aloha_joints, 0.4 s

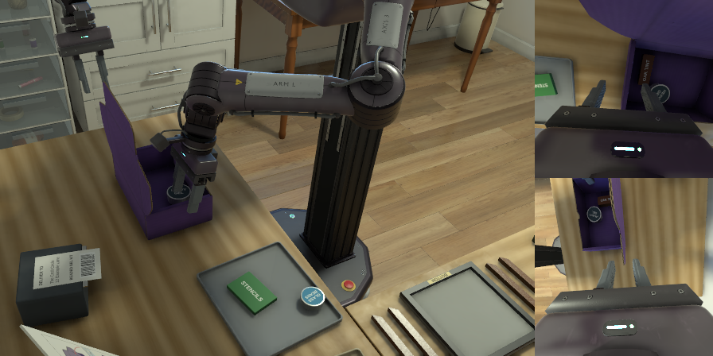R joints 86 21 -92 61 -73 16 41, 597 -58 1030, -4 37 -93, 100 1 -4, 31. L joints 44 46 -60 94 -73 -38 124, 503 226 897, 23 1 -97, 6 -100 0, 65. Torso joints 844. Base. Camera 788 1008 1623, -41 -66 -63, -88 48 7
[0.771, 0.811, -1.041, 1.636, -1.271, -0.667, 2.166, 0.59, 1.499, 0.370, -1.598, 1.061, -1.268, 0.284, 0.715, 0.29, 0.844, 0.000, 0.000, 0.000]

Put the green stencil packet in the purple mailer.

[0.660, 1.049, -0.981, 1.695, -1.149, -0.556, 2.074, 0.97, 1.499, 0.368, -1.599, 1.058, -1.268, 0.284, 0.715, 0.29, 0.844, 0.000, 0.000, 0.000]
